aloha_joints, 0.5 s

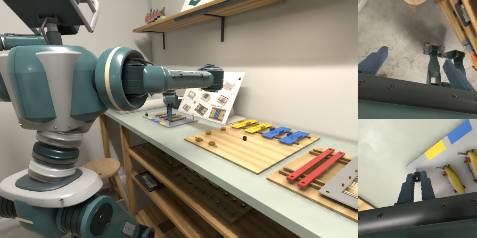R joints 85 43 -87 99 -94 90 -62, 473 -184 53, 0 0 -100, 88 48 0, 14. L joints -12 116 26 111 118 -93 30, 365 370 236, 0 0 -100, 0 -100 0, 110. Torso joints 368. Base. Camera -458 -530 327, 92 29 -28, 29 -96 -3
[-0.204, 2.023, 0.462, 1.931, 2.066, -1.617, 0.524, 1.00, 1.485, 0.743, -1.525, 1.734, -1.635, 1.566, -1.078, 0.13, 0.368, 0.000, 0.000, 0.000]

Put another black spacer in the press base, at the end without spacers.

[-0.204, 2.023, 0.462, 1.931, 2.066, -1.617, 0.525, 1.00, 1.471, 0.735, -1.534, 1.724, -1.643, 1.561, -1.080, 0.07, 0.368, 0.000, 0.000, 0.000]
